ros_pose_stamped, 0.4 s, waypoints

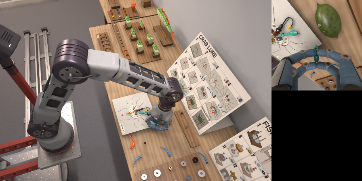R 800 -147 47, -20 -8 -98, 79 -60 -11, 1, tips 18 -9 131, 18 8 131, -18 6 130, -18 -6 130. Camera 577 -514 929, 18 55 -82, 95 -30 1
pose: {position: {x: 0.8004, y: -0.1466, z: 0.0467}, orientation: {x: -0.889, y: -0.445, z: 0.105, w: 0.010}}
gripper: {position: 0.0011}
thumb: {thumb_x: 0.0183, thumb_y: -0.0092, thumb_z: 0.1307}
index: {index_x: 0.0184, index_y: 0.0079, index_z: 0.1309}
middle: {middle_x: -0.0184, middle_y: 0.0063, middle_z: 0.1298}
ring: {ring_x: -0.0184, ring_y: -0.0063, ring_z: 0.1298}

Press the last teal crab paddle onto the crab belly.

pose: {position: {x: 0.8006, y: -0.1123, z: 0.0465}, orientation: {x: -0.631, y: -0.768, z: 0.104, w: -0.031}}
gripper: {position: 0.0000}
thumb: {thumb_x: 0.0183, thumb_y: -0.0055, thumb_z: 0.1287}
index: {index_x: 0.0184, index_y: 0.0023, index_z: 0.1279}
middle: {middle_x: -0.0184, middle_y: 0.0028, middle_z: 0.1278}
ring: {ring_x: -0.0184, ring_y: -0.0028, ring_z: 0.1279}
